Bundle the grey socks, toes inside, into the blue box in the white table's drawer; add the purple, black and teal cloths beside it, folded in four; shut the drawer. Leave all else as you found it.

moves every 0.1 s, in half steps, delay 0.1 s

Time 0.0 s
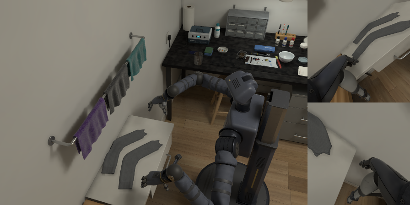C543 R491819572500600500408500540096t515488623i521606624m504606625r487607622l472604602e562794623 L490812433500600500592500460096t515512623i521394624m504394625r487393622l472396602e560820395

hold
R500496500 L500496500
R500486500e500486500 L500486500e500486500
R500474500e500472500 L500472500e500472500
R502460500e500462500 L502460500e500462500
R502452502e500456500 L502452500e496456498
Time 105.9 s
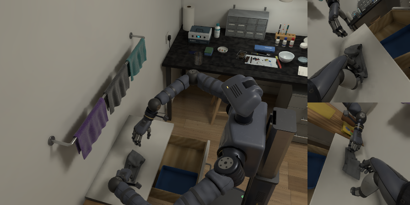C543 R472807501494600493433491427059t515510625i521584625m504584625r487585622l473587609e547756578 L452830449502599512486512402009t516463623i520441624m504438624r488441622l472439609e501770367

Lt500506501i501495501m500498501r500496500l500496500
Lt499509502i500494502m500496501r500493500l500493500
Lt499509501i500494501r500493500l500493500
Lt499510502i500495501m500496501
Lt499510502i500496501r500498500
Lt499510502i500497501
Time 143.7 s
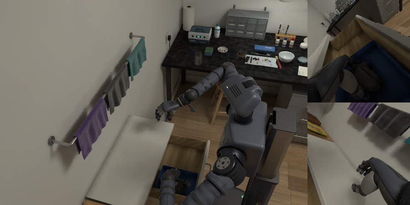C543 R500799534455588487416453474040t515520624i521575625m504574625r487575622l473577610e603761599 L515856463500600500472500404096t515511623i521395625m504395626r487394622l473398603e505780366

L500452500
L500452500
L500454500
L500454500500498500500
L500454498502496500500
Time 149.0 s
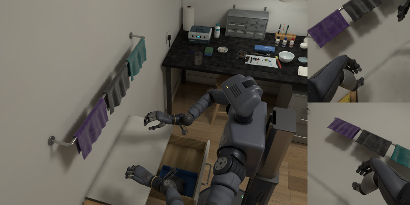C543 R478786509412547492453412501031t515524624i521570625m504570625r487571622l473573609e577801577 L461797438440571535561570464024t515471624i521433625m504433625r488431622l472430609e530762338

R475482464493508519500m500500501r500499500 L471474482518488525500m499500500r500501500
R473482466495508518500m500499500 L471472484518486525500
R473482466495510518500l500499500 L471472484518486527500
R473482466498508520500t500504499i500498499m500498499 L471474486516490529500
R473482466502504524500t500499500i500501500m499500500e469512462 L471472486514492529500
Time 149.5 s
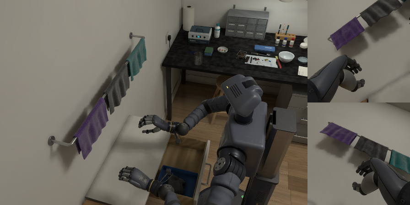C543 R471781500405531498469405509030t515525624i521570625m504570625r487570622l472572609e569810562 L452789434421549537546587483026t515474624i521432626m504432625r488432622l472430609e529767339

R473480466506500526500t500504500i500498500m500499500 L473472486512494529500
R471478468508500525500t500499501i500500501r500499500l500499500 L473470488509496531500
R471478468510500523500t500505500i500498500m500498500 L473470488509496533500
R469478468508500523500t500499500m500499500 L471470488509496533500
R469476468508500525500 L471470488509496531500
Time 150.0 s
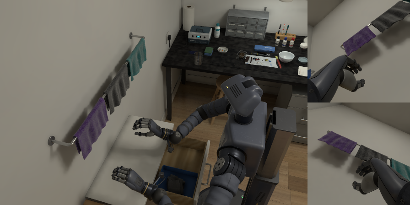C543 R463775491400509500491400503025t515528624i521568625m504568625r487569622l472571609e560810554 L444780430409520537519598494026t515474624i521432626m504432625r488432622l472430609e526773343

R469474468508500525500r500499500l500499500 L473468490510498531500e479516520
R468472470508500523500 L473466492510498531500
R468472472508500523500 L473464492509496531500
R468472472508500525500 L471464492509496531500
R468472474508500527500 L471464494509496531500
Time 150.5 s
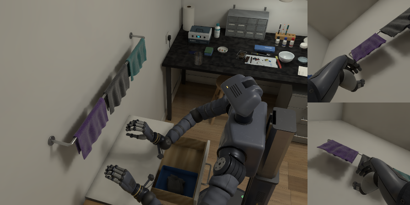C543 R454766483401485500515401495026t515526624i521567625m504568625r487568622l473570610e548805545 L437770428407490535490599502026t515474624i521432626m504432625r488432622l472430609e521778348

R468470476510500527500 L471464494509498531500
R468468478510500527500 L472460496509498533500
R466464481508500529500 L472460498509498533500
R466464481508502527500 L474460498509498531500
R469466482508502525500 L476462498506500528500
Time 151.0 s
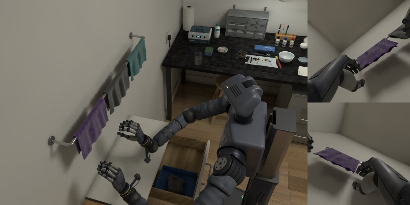C543 R446757476409459498540409487026t515526624i521567625m504568625r487568622l473570610e536795535 L429758426414459531460591510026t515474624i521432626m504432625r488432622l472430609e513783359

R475470486508500521500e461454465 L478464500506500524500
R481476491505500518500e470458474 L484472499506498520500
R486482497503500512500e480470479 L490482501503498514500
Re489486487 L496490500
R500498498
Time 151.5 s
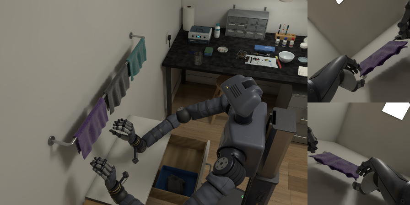C543 R440750474417445496555418483026t515526624i521567625m504568625r487568622l473570610e529786528 L425750426423443528444582513026t515474624i521432626m504432625r488432622l472430609e507784365

hold
hold
R496496502 L494498502
R492492503e492484499 L490494503
R488486503e490478497 L488490503
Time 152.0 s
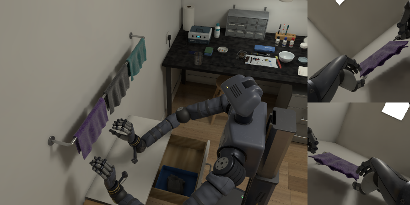C543 R440749474416445496554418483026t515526624i521567625m504568625r487568622l473570610e529784528 L424750426423443528444582513026t515474624i521432626m504432625r488432622l472430609e507784366

R486480503e490478497 L486486503
R486480503 L484484503
R488478503 L486484503
R490480503 L490484503
R492478503 L492482503
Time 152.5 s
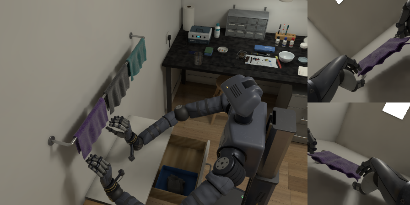C543 R436744474416445496554418483026t515526624i521567625m504568625r487568622l473570610e527780527 L420746427423443528444582513026t515474624i521432626m504432625r488432622l472430609e505783368

R496478502 L494482502
R498478502e494484506 L496480500
R498478502e492478507 L498478500
R498476500e492478505 L498476500
R500478500e494486504 L500478500
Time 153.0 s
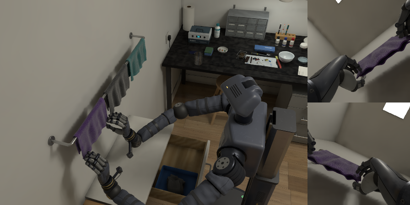C543 R435738475416445496554418483026t515526624i521567625m504568625r487568622l473570610e525775529 L419740427423443528444582513026t515474624i521432626m504432625r488432622l472430609e504781368

R500482500e496490504 L500482500
R500486502 L500486500
R500490500 L500488502
R500494500
hold
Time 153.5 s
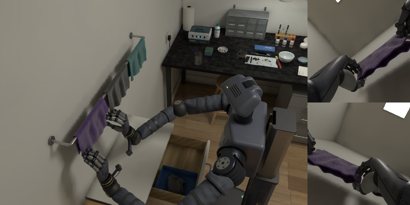C543 R435735475416445496554418483026t515526624i521567625m504568625r487568622l473570610e525773529 L419737427423443528444582513026t515474624i521432626m504432625r488432622l472430609e504780368

hold
hold
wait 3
R500502502t500498500i500502500m500502500r500502500l500502500
Rt500496500i500504500m500504500r500504500l500504500 L500498500
R500502502r500504500
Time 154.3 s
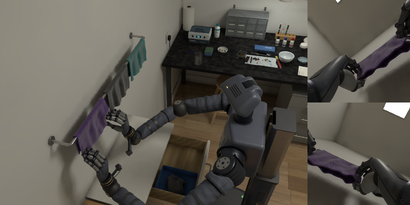C543 R435735475416445496554418483029t515525624i521568625m504569625r487569622l473571610e525774529 L419737427423443528444582513026t515474624i521432626m504432625r488432622l472430609e504780368

R500502502
hold
Rt500499500i500502500m500502500r500501500l500501500
Rr500501500 L502498500
R498498500m500501500
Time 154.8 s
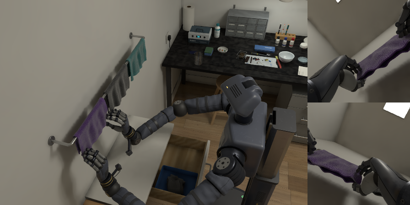C543 R435735475416445496554418483036t515522624i521573625m504573625r487573622l473575610e525774529 L419737427423443528444582513026t515474624i521432626m504432625r488432622l472430609e504780368

R498496500 L500498500
R500494500
R500492500
R500492502
R500494502
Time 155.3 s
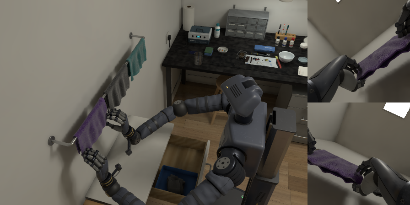C543 R435734475416445496554418483036t515521624i521573625m504573625r487573622l473575610e525773529 L419736427423443528444582513026t515474624i521432626m504432625r488432622l472430609e504779368

hold
hold
R500500500
Rt500504500i500497500m500496500r500496500l500497500 Lt500495500i500506500m500504501r500504500l500504500
Ri500496500m500495500r500495500l500496500 Lr500505500l500505500
Rt500504500i500496500m500495500r500495500 Lt500495500i500507500m500505500r500505500l500505500
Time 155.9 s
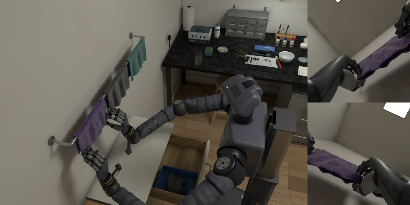C543 R434733475416445496554418483031t515524624i521571625m504570625r487570622l473572610e525773530 L419736427423443528444582513019t515470625i521437626m504435626r488436622l472433609e504779368

Rt500503500i500496500m500495500r500495500l500495500 Lt500495500i500507500m500506500r500505500l500506500
Rt500503500i500496500m500495500r500495500l500495500 Lt500495500i500507500m500506500r500505500l500506500
Rt500503500i500496500m500495500r500495500l500495500 Lt500495500i500507500m500506500r500505500l500506500
Rt500503500i500496500m500495500r500495500l500495500 Lt500495500i500507499m500506499r500505500l501506500
Rt500504500i500496500m500495500r500495500l500494500 Lt500495500i500508499m500506500r500505500l501506500
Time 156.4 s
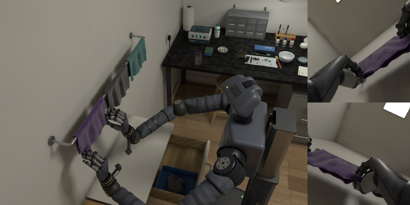C543 R434734475416445496554418483018t515529624i521564625m504561625r487561622l473564610e525773529 L419736427423443528444582513002t515463625i521447626m504445625r488444622l472443610e504779368

Rt500504500i500496500m500495500r500495500l500494500 Lt500495500i500507498m500506500r500505500l500506500
Rt500504500i500496500m500495500r500495500l500494500 Lt500493499m500506499r500505500l500506500
Rt500504500i500496500m500495500r500494500l500494500 Lt500494499i499504499m501502499r500507500l500505500
Rt500504500i500495500m500495500r500494500l500494500 Lt502477492i498512495m501506497
Rt500504500i500495500m500495500r500494500l500494500 Lt505462481i497521490m501510494
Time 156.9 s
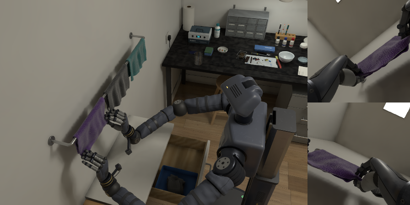C543 R434734475416445496554418483006t515535624i521557625m504554626r487552622l473554610e525773529 L419736427423443528444582513000t515462626i521448626m504449626r487453622l472451610e504779368

Rt500504500i500495500m500494500r500494500l500494499 Lt507453471i497528485m501514492
Rt500505500i500495500m500494499 Lt507455472
Rt500506500i500494500m500494499
Ri500493499l500499500
Ri500495499m501496498
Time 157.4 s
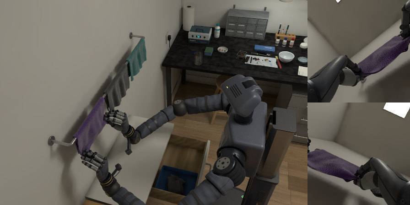C543 R434733475416445496554418483002t515535626i522553626m503551627r487547622l473549609e525773529 L419736427423443528444582513000t516461625i522448626m505449626r487454622l472451610e504779368

Rt502523492i499488495m501491495
Rt504539482i497480491m502486493
Rt507548471i496474486m502483490
Rt506546472
Rm503487492
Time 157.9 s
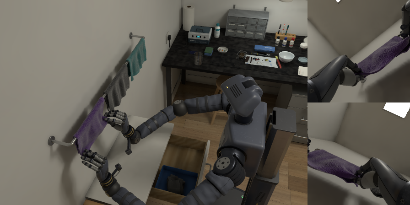C543 R434733475416445496554418483000t516539625i522553626m503549626r487547622l473549609e525773529 L419736427423443528444582513000t516461625i522448626m505449626r487454622l472451610e504779368

hold
hold
Rm501485491
B498500500
B488500500
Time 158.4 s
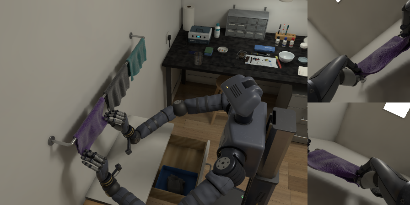C543 R435734475416445496554418483000t516540625i522553626m504549626r487547622l473549609e525773529 L419737427423443528444582513000t516461625i522448626m505449626r487454622l472451610e504779368

B472500500
Ri496472486 B459500500
B455500500
B459500500
Rt506544473 L500500502500500500500 B472500500
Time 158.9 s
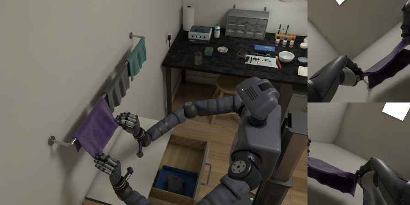C543 R455732468417445496555418483000t516540625i522553627m504549626r487547622l473549609e543773523 L439735421423443528444582513000t516461625i522448626m505449626r487454622l472451610e522779361

L486508505
hold
hold
hold
R510494495500500502500
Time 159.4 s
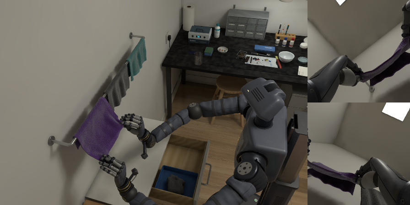C543 R455734468416445496555418483000t516540625i522553627m504549626r487547622l473549609e546773523 L440736420423443528444582513000t516461625i522448626m505449626r487454622l472451610e524780361

hold
hold
R496502502
hold
hold
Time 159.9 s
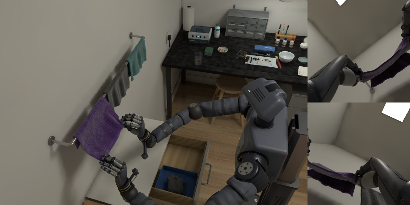C543 R455734468417445496555418483000t516540625i522553627m504549626r487547622l473549609e546773522 L440736420423443528444582513000t516461625i522448626m505449626r487454622l472451610e525779361

hold
hold
hold
hold
hold
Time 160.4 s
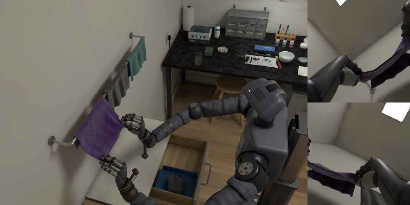C543 R455734468417445496555418483000t516540625i522553627m504549626r487547622l473549609e546773522 L440736420423443528444582513000t516461625i522448626m505449626r487454622l472451610e525779361

hold
hold
hold
hold
hold
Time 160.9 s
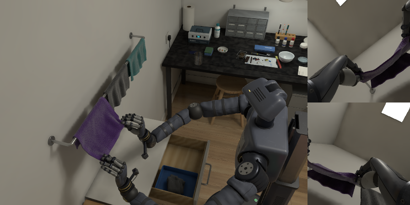C543 R455734468417445496555418483000t516540625i522553627m504549626r487547622l473549609e546773522 L440736420423443528444582513000t516461625i522448626m505449626r487454622l472451610e525779361

hold
hold
hold
R506502500498500496500 L506500498500502496500
R512504497497500490500 L512500495497502490500
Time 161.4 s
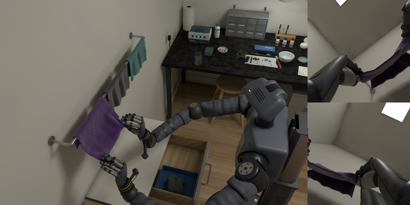C543 R456734468416446496554417483000t516540625i522553627m504549626r487547622l473549609e546773523 L440736420422444529445583513000t516461625i522448626m505449626r487454622l472451610e525779360

R520504494495502484500e509508531 L519498492495504484500
R525504492492502481500e509504533 L525498490494504480500
R527506490492502479500e510510531 L527502490494504478500
R527508492492502479500e512516527 L525502492492506479500
R526508494492502481500e514520521 L523504492492506479500
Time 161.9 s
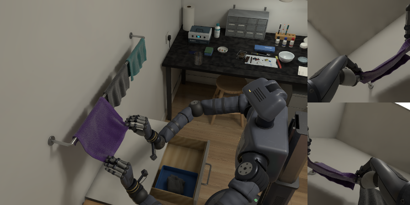C543 R462736466408461501538408488000t516540625i522553626m504549626r487547622l473549609e548776531 L446737418415460535461592510000t515461625i522448626m505449626r487454622l472451610e533776348

R526506494492500481500 L525502492494506480500
R526508494492502479500 L525504492494506478500
R523508492492502479500 L523504492494506478500
R524510494494502478500 L523504492492504479500
R524508494492502479500 L521504492492504479500
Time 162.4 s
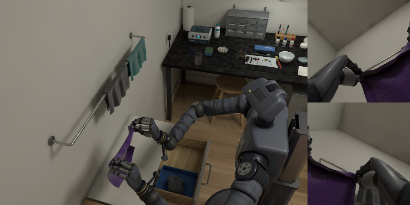C543 R468739465402480504519402493000t516540625i522553626m504549626r487547622l473549609e552782534 L452739416411480541481598506000t515461625i522448626m505449626r487454622l472451610e542768338

R524510494492502479500 L523504492492502479500
R523508492492502481500 L525508492494502478500
R525510492492502479500 L525510492494502478500
R525510492492502479500e504510496 L525510492492500479500
R525512492494500478500 L526510494492500479500
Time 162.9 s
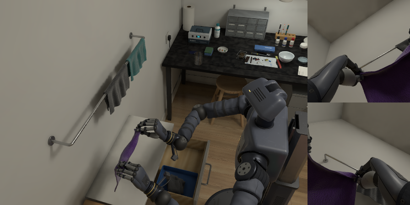C543 R475743462400503506497400501000t516540625i522553626m504549626r487547622l473549609e554786533 L459743414410503543503600499000t515461625i522448626m505449626r487454622l472451610e551759331

R524510494494502478500 L524512494492502479500
R522510496492502479500 L522512494492502479500
R520510496492502479500 L518512497492500479500
R516512499492502479500 L516510499492500479500
R512510501492502479500 L512508501492500479500
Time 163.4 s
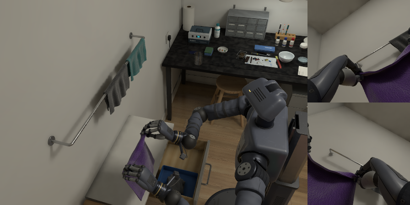C543 R480747462403523507478403507000t516540625i522553626m504549626r487547622l473549609e554789530 L465747413413524542523597493000t515461625i522448626m505449626r487454622l472451610e558751327

R508510505494502478500 L508510505494502480500
R507510511494502480500e498498500 L507510511494502480500
R510510521495502482500 L510510519495502482500
R515508533495502484500 L512508531495502484500
R517510543495502484500 L517508541497502484500
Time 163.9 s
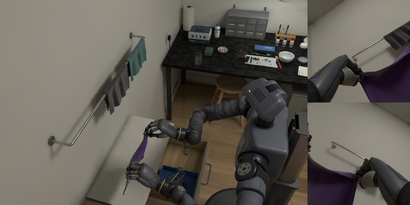C543 R483750467408539507462408512000t516540625i522553626m504549626r487547622l473549609e555790531 L467750418419540542538592488000t515461625i522448626m505449626r487454622l472451610e559750326

R520510549497502484500 L520510547497502484500
R520508553497502484500e515502537 L522510552495502484500
R522508554495502484500e517500539 L522510554495502484500
R522508552495502484500e517502537 L522508552497500484500
R522510552497502484500 L522508552497500486500
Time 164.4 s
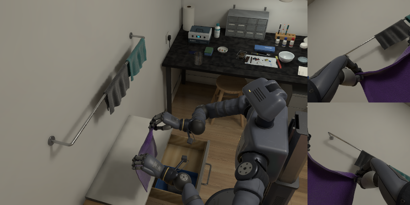C543 R489753481415552506449415516000t516540625i522553626m504549626r487547622l473549609e559792540 L473753432426552542551585484000t515461625i522448626m505449626r487454622l472451610e549757331

R520508551497502488500 L520510549495502488500
R518508547497502492500e524516526 L520510547497502490500
R518508545498500494500e526516524 L518508545499500492500e458518533
R516508545500500494500 L516508545
R514506547500500496500 L516506545498502496500
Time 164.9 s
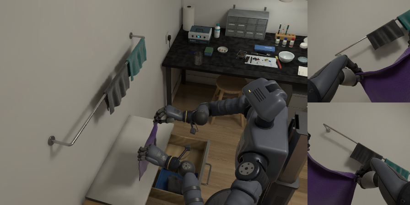C543 R494756494419558506443419518000t516540625i522553626m504549626r487547622l473549609e566795548 L478756445430558541556581482000t515461625i522448626m505449626r487454622l472451610e538764340

R514508545498500496500 L514508547
R514508545498500496500 L512506547500500496500
R512508547500500496500 L512506547500500496500
R512508547500500496500e535494541 L512506547500500496500
R512506547498502496500 L512508545500500496500
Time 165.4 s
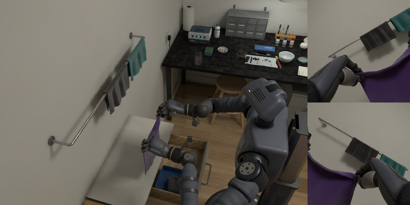C543 R497758506421561505441422519000t516540625i522553626m504549626r487547622l473549609e575796559 L482758457433561541559578481000t515461625i522448626m505449626r487454622l472451610e527770353

R509504543498502496500 L509506541500500496500
R507504536 L507504538
R506504528500500498500 L506502528498502498500
R504502520 L506502520
R503500510 L503502510500500498500
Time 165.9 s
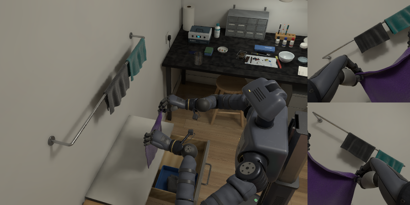C543 R499759514422563505439423520000t516540625i522553626m504549626r487547622l473549609e582795565 L483759465434563541561577480000t515461625i522448626m505449626r487454622l472451610e521773363

hold
hold
hold
hold
hold
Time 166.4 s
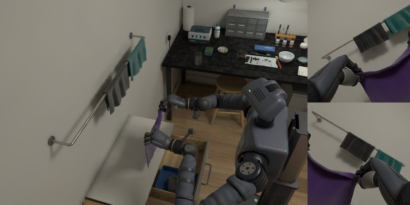C543 R499759514422563505439423520000t516540625i522553626m504549626r487547622l473549609e582795566 L483759465434563541561577480000t515461625i522448626m505449626r487454622l472451610e520773364

hold
hold
hold
hold
R502508500500500498500 L502506498
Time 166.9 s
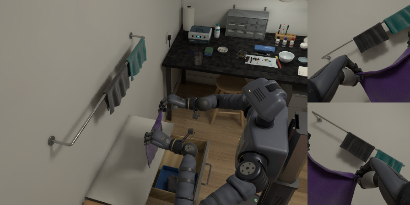C543 R499759514422563505439423520000t516540625i522553626m504549626r487547622l473549609e582795565 L483759465434563541561577480000t515461625i522448626m505449626r487454622l472451610e520773364

R502518502 L502516498
R502528502 L502526498e508506493
R502532504500502500500 L502532498498498500500
R502532502 L502532498
R500530502502502498500e514508503 L498530500
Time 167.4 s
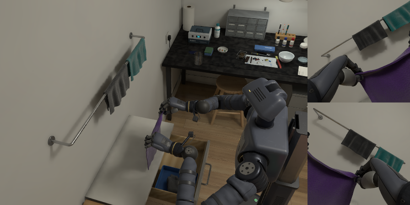C543 R500767515423563506439424520000t516540625i522553626m504549626r487547622l473549609e587799566 L484767465434563540561577480000t515461625i522448626m505449626r487454622l472451610e522776362

R490526505 L488526503
R481524508500500500500 L480526506
R473524512 L473522508
R471522514 L469520510
R469518512 L469520510
